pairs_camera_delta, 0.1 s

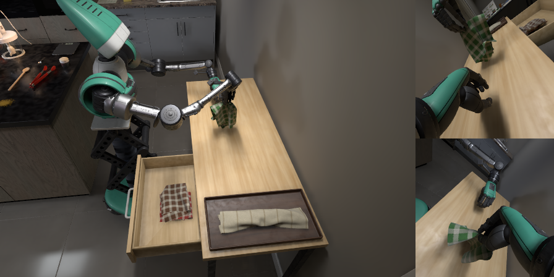R 91 -200 1330, 0 71 70, -8 -70 71, 0, tips 15 32 124, 23 47 124, 2 47 126, -13 47 121, -27 49 109. L 53 -246 1583, 9 85 52, -38 -45 81, 22, tips 15 -28 124, 21 -66 125, 4 -66 126, -12 -66 122, -27 -68 109. Base. Camera 1863, 0 -71 -70

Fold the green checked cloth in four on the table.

R: position x=+0 y=+0 z=+0 thumb thumb_x=+2 thumb_y=+26 thumb_z=-10 index index_x=-4 index_y=-13 index_z=-6 middle middle_x=+2 middle_y=-8 middle_z=-4 ring ring_x=+0 ring_y=+0 ring_z=+0 little little_x=+0 little_y=+0 little_z=+0 | L: grip=-1 thumb thumb_x=+0 thumb_y=+0 thumb_z=+0 index index_x=+1 index_y=+0 index_z=+0 middle middle_x=+0 middle_y=+0 middle_z=+0 ring ring_x=+0 ring_y=+1 ring_z=+0 little little_x=+0 little_y=+0 little_z=+0 | base forward=+0 left=+0 turn_left=+0.0
